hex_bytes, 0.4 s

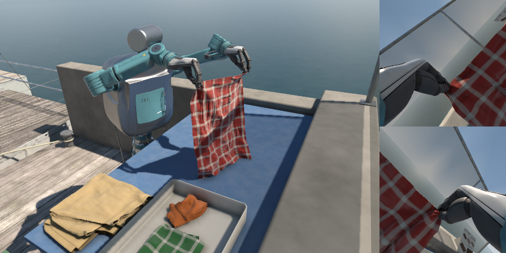R 26 316 958, 42 77 -49, 60 -64 -48, 0, tips 13 43 123, 22 48 125, 4 45 124. L 231 316 1138, 42 77 -49, -39 64 66, 0, tips 14 -44 124, 21 -49 125, 4 -45 125. Base. Camera 752, -1 46 89, 100 3 0

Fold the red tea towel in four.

84A5F3719869817801FFF80080080080080080080080080084EA0E71E79B808803FFF800800800800800800800800800800800800
